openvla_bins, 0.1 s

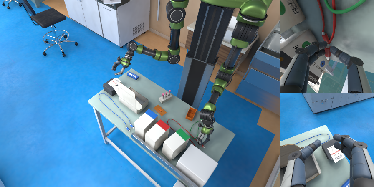R -201 -177 1530, -73 56 38, -39 -81 44, 30, tips 0 -24 145, 12 23 146, -12 23 146. L 442 364 1384, -30 93 22, 85 16 49, 7, tips 0 14 144, 12 -9 146, -12 -10 147. Base. Camera 2206, 0 -64 -77

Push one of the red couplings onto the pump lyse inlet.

128 128 128 128 128 128 60 128 128 128 128 128 128 128 128 128 129 129 128 117 134 134 0 128 128 128 128 128 128 128 128 128 128 128 128
